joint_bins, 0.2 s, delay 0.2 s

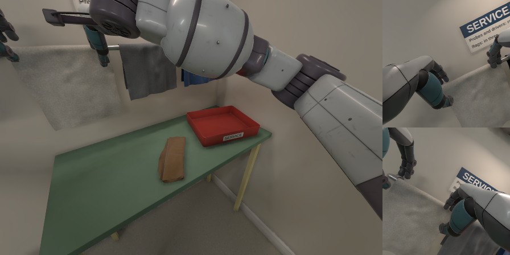R joints 133 29 -70 110 34 -70 67, 821 99 394, 61 25 -75, 72 23 66, 49, tips 21 25 153, 30 91 155, 5 98 155. L joints 144 63 -75 122 44 -81 74, 770 278 421, 62 3 -79, -76 -24 -60, 46, tips 21 -25 153, 30 -91 155, 6 -92 155. Torso joints 268. Base. Head -17 33. Camera 266 -26 437, 80 -25 -54, -29 -96 0

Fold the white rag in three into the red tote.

136 125 128 119 143 126 122 100 128 128 128 128 128 128 128 128 128 130 125 129 118 136 128 122 99 128 128 128 128 128 128 128 128 128 127 128 128 128 128 128
